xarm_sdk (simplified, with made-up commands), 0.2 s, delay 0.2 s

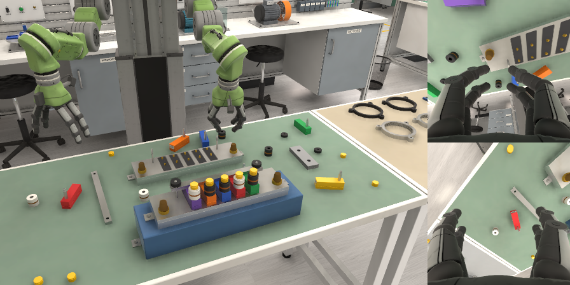R 460 -274 164, 0 0 -100, 53 85 0, 126, tips 18 -74 147, 18 74 147, -18 74 147, -18 -74 147. L 441 211 127, -21 2 -98, -14 -99 1, 32, tips 18 24 147, 18 -24 146, -18 -24 147, -18 24 147. Base. Camera 1433 -18 680, -84 16 -52, 19 98 0
right.set_servo_cartesian([460.4, -274.0, 164.2, 179.9, 0.1, 147.7])
right.set_gripper_position(850)
right.move_thumb(18.4, -73.8, 146.7)
right.move_index(18.4, 73.7, 146.7)
right.move_middle(-18.4, 73.7, 146.7)
right.move_ring(-18.4, -73.7, 146.7)
left.set_servo_cartesian([441.5, 211.2, 127.4, 179.6, 12.3, -8.1])
left.set_gripper_position(215)
left.move_thumb(18.2, 23.9, 146.7)
left.move_index(18.4, -24.0, 146.4)
left.move_middle(-18.4, -23.7, 146.7)
left.move_ring(-18.4, 23.7, 146.7)
base.move(0.0, 0.0, 0.0)

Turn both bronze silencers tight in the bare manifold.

right.set_servo_cartesian([460.4, -274.1, 164.2, 179.8, 0.1, 147.7])
right.move_middle(-18.4, 73.6, 146.7)
left.set_servo_cartesian([437.2, 228.9, 125.0, 180.0, 12.6, 23.4])
left.move_index(18.4, -23.7, 147.0)
left.move_middle(-18.4, -23.8, 147.0)
left.move_ring(-18.4, 23.8, 147.0)
base.move(-0.1, -0.2, 0.0)
